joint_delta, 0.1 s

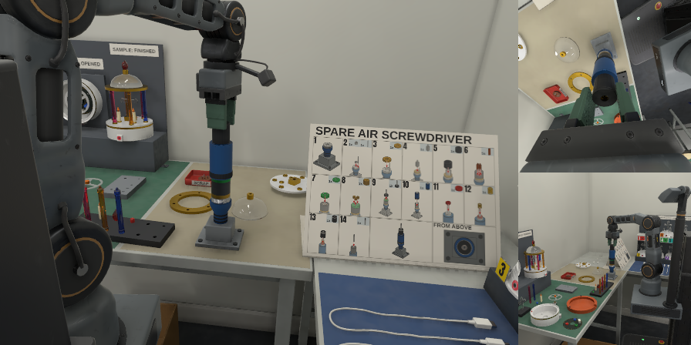R joints 33 0 99 0 82 -104, 373 -202 284, 0 0 -100, -95 32 0, 36. Torso joints 386. Base. Camera -341 -247 447, 93 -5 -36, -4 -100 5

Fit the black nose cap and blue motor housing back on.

R500500508500492620485 B500500500
